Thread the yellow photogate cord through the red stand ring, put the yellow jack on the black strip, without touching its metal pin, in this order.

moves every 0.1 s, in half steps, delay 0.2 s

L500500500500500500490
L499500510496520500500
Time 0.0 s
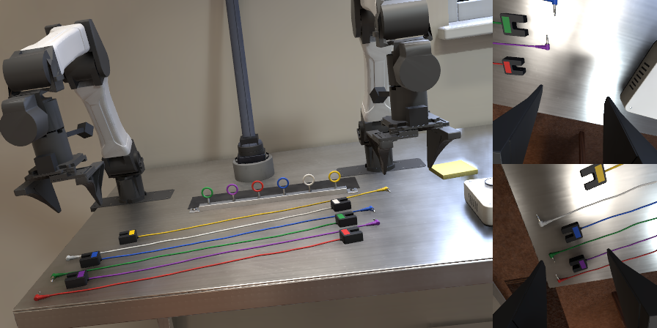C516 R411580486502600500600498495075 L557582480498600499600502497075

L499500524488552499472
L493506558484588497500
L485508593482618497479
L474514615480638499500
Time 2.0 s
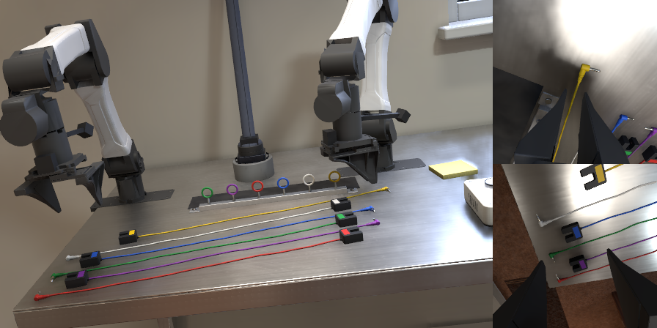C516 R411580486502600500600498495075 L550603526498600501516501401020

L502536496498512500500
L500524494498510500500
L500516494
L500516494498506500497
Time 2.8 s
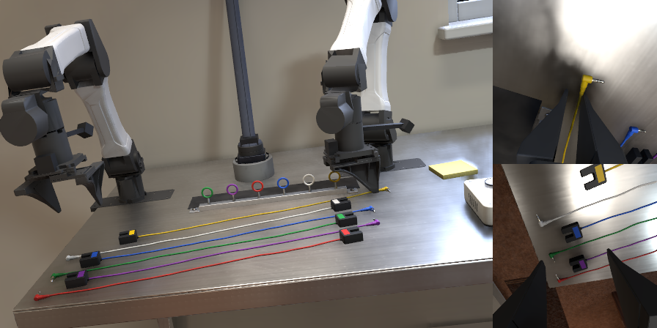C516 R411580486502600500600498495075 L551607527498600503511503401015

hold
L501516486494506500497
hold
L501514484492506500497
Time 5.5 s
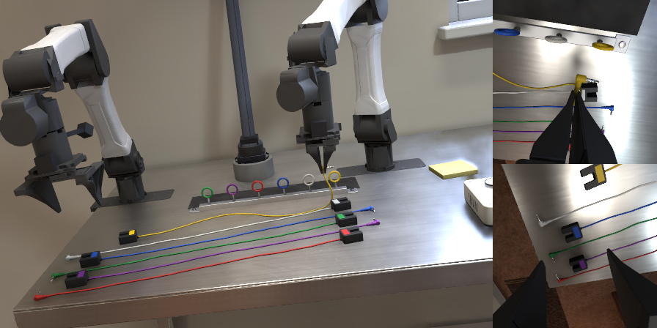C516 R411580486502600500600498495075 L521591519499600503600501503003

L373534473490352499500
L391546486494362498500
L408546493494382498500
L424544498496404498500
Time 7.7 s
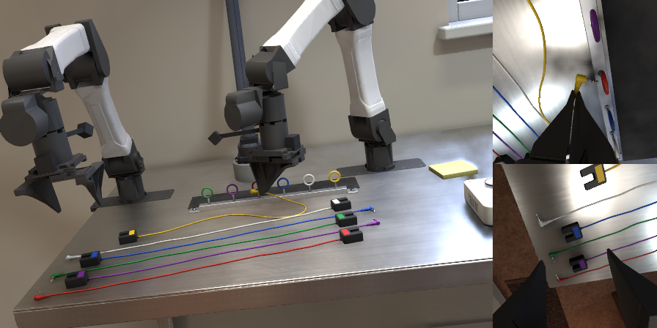C516 R411580486502600500600498495075 L494599526500600500553500585003

L519498523502560492500
L517498521502574492500
L513498519502586492500
L505498514502596492500
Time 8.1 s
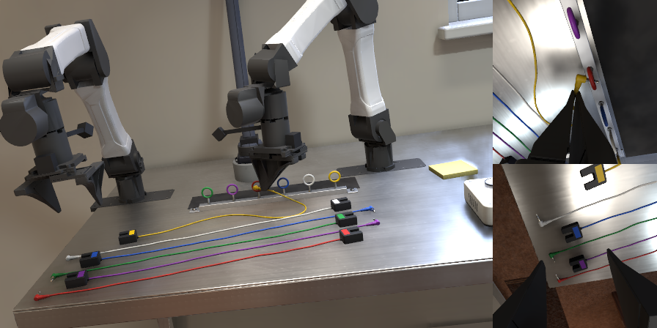C516 R411580486502600500600498495075 L496599528500600500565500576003

L499500510502604494500
L496502508502612494500
L492504506502614494500
L478508497498598498500
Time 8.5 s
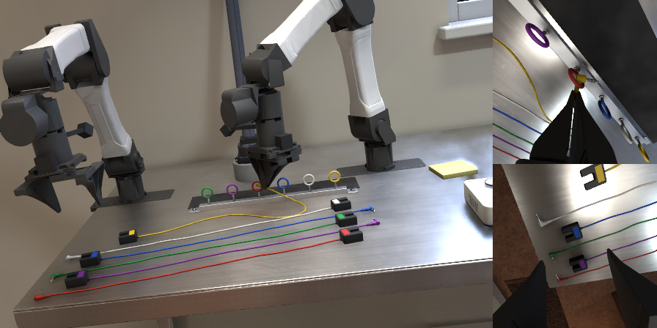C516 R411580486502600500600498495075 L495598530500600500589500546003

L468512490494578502500
L473510489492554504500
hold
hold
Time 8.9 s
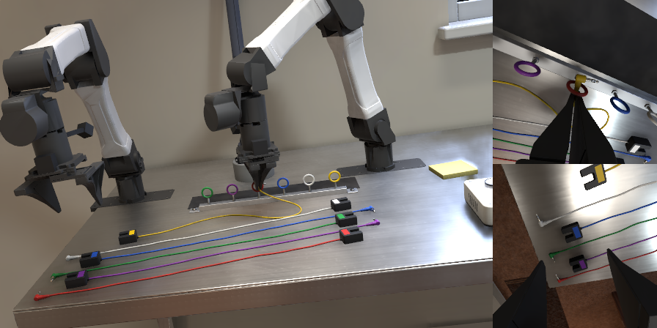C516 R411580486502600500600498495075 L492599530500600500600500505003

hold
L485504485494508502510
L485504485494506502506
hold
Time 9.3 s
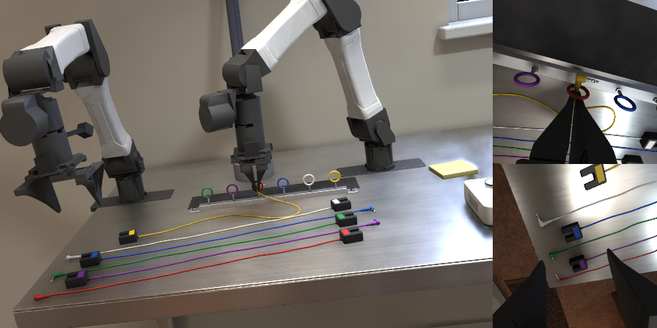C516 R411580486502600500600498495075 L492599531500600500600500497003

hold
L493506482496504500500
L505504472500500494500
L512504465502498492500
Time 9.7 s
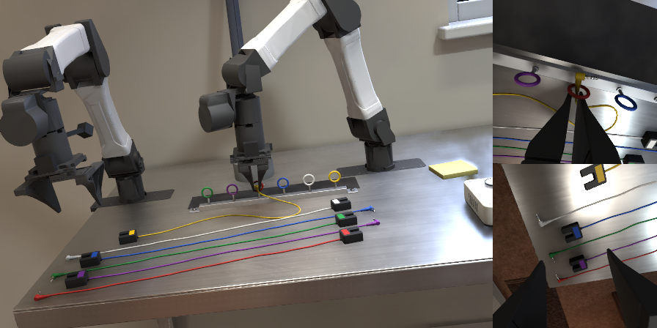C516 R411580486502600500600498495075 L491599530499600500600501496009

L510504464
L512504471502498492497
hold
L508502492500502494497
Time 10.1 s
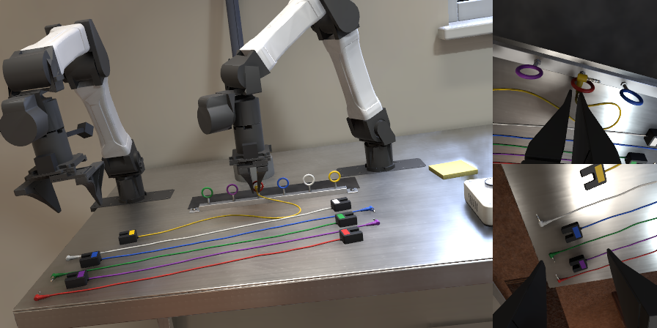C516 R411580486502600500600498495075 L492599526500600500600500499009

L506502492
L500500496498490498500
L492496506494468506500
L489494511492456508500
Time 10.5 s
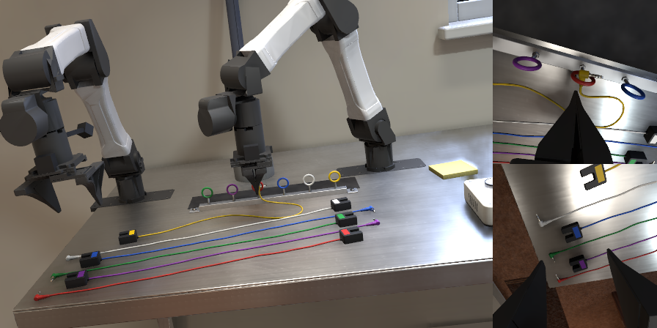C516 R411580486502600500600498495075 L492599526501600500600499499000

L499494520492454508500
L501490516492464508500
hold
L492492498
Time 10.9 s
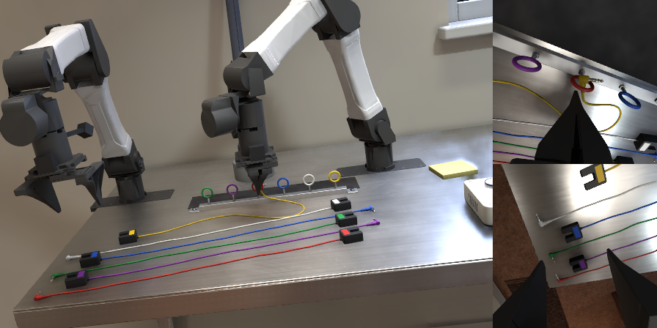C516 R411580486502600500600498495075 L493600529501600501599499513000

L492496496492490506500
hold
L494494496
hold
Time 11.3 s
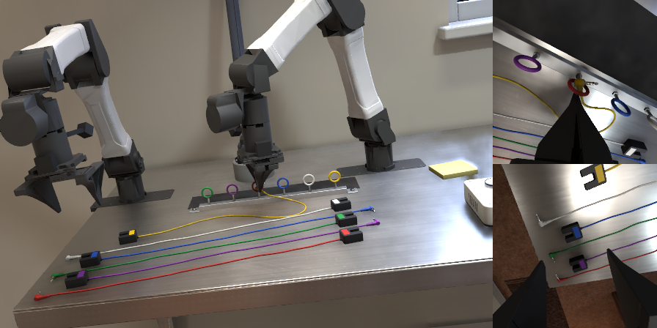C516 R411580486502600500600498495075 L493600529500600500598500520000

hold
hold
hold
hold
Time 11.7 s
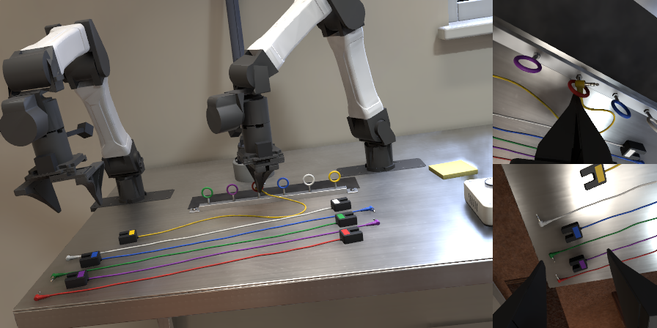C516 R411580486502600500600498495075 L493600529500600500598500521000

hold
hold
hold
hold
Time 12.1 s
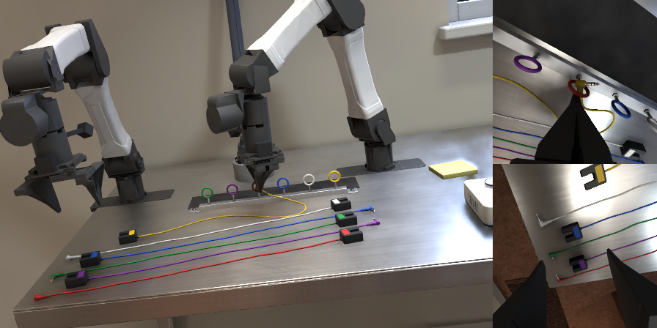C516 R411580486502600500600498495075 L493600529500600500598500521000

hold
hold
L503476490494488502500
L511464487496476500518
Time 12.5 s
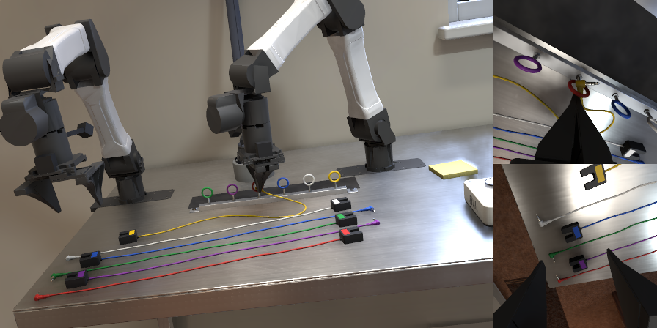C516 R411580486502600500600498495075 L493600529500600500598500521000

L525462485498458496500
L537466484500444494500
L539476478498444498500
L528486471496452502500
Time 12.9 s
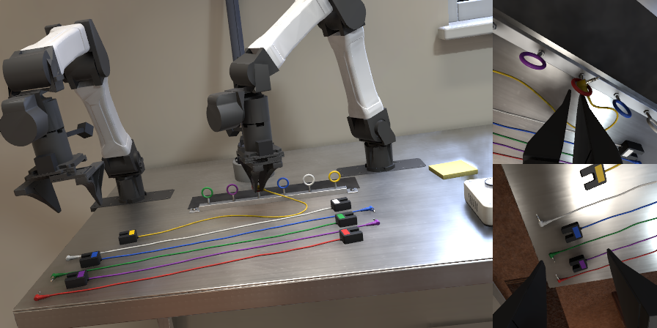C516 R411580486502600500600498495075 L493598528499600499596501530018

L521494479494466502500
L513498485
hold
hold
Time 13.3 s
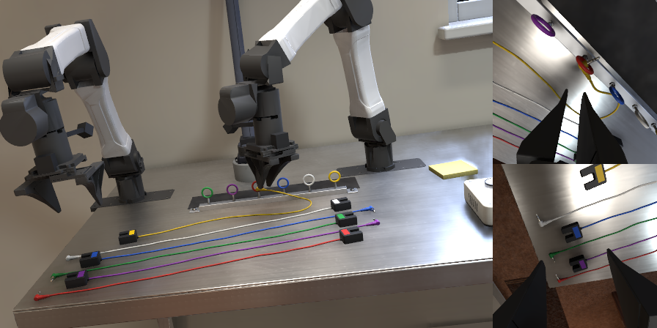C516 R411580486502600500600498495075 L496596525499600499588501548018

hold
hold
L504494492
hold
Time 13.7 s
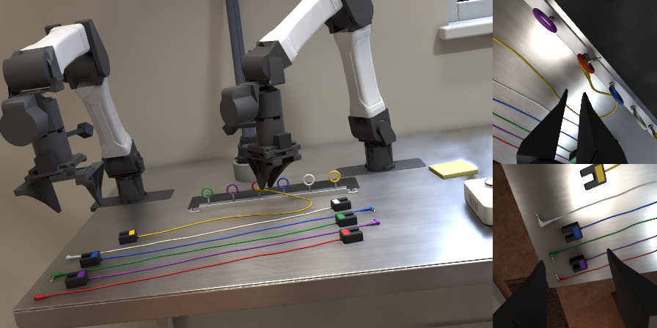C516 R411580486502600500600498495075 L496597525500600499587501550018

hold
hold
hold
hold
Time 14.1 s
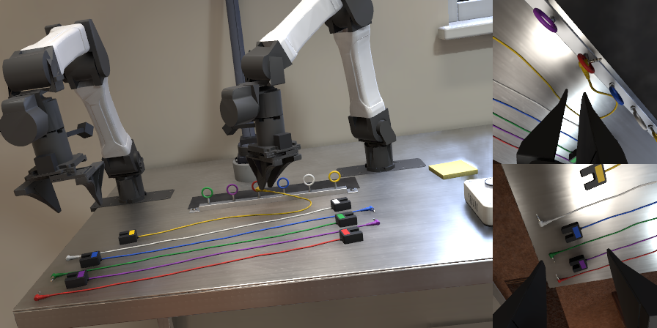C516 R411580486502600500600498495075 L496597525500600499586501550018

hold
hold
hold
hold
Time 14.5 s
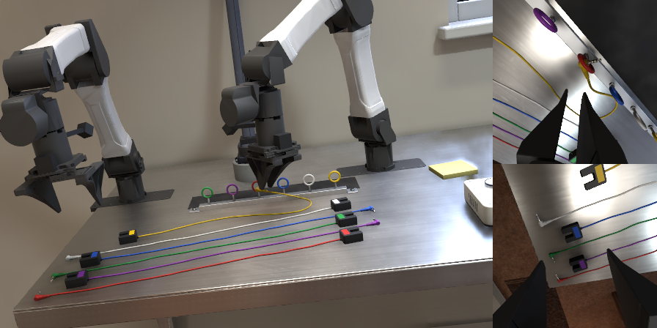C516 R411580486502600500600498495075 L496597525500600499586501550018

hold
hold
hold
hold
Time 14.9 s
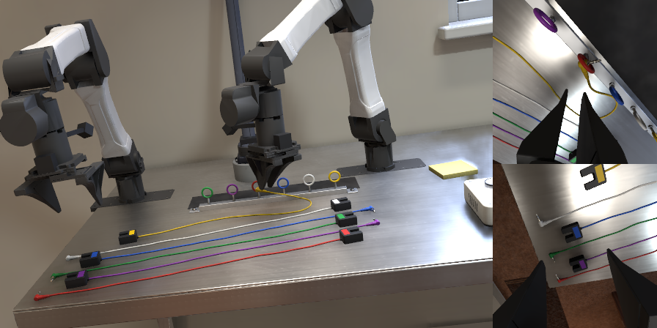C516 R411580486502600500600498495075 L496597525500600499586501550018

hold
hold
hold
hold
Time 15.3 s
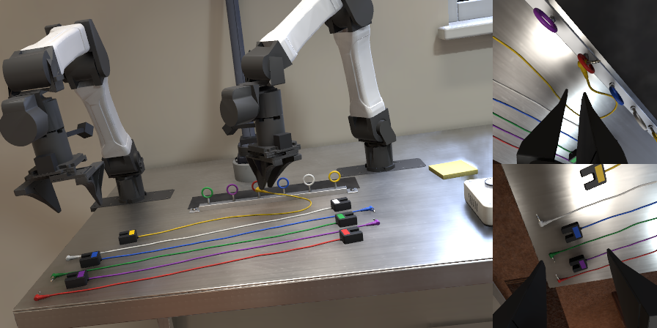C516 R411580486502600500600498495075 L496597525500600499586501550018

hold
hold
hold
hold
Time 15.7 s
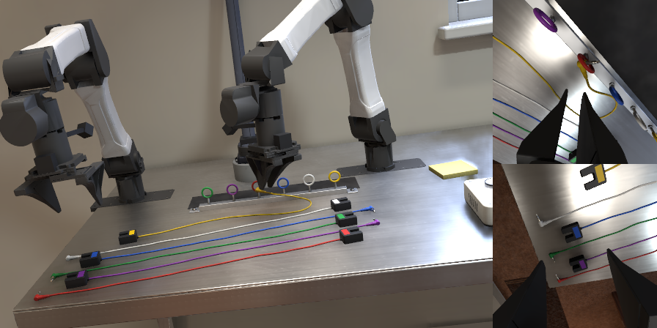C516 R411580486502600500600498495075 L496597525500600499586501550018

hold
hold
hold
hold
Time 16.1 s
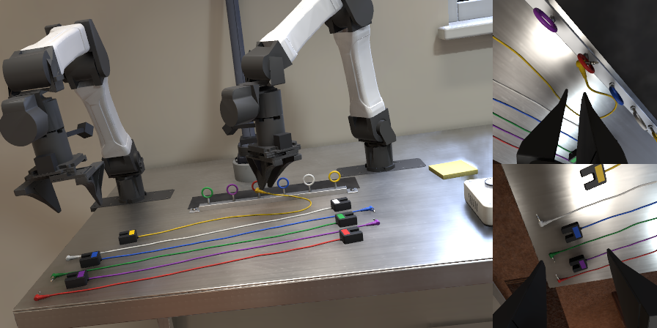C516 R411580486502600500600498495075 L496597525500600499586501550018

hold
hold
hold
hold
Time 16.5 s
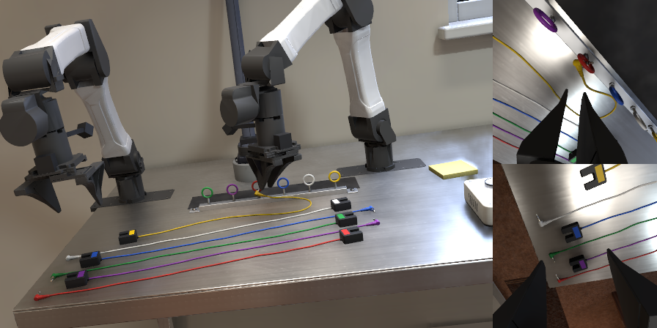C516 R411580486502600500600498495075 L496597525500600499586501550018

hold
hold
hold
hold
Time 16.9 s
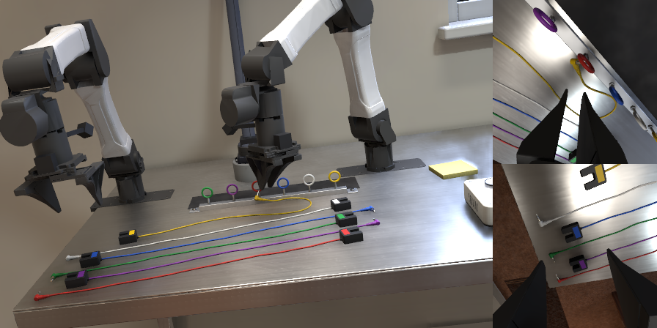C516 R411580486502600500600498495075 L496597525500600499586501550018

hold
hold
L508508506508472494500
L509522518519450487500
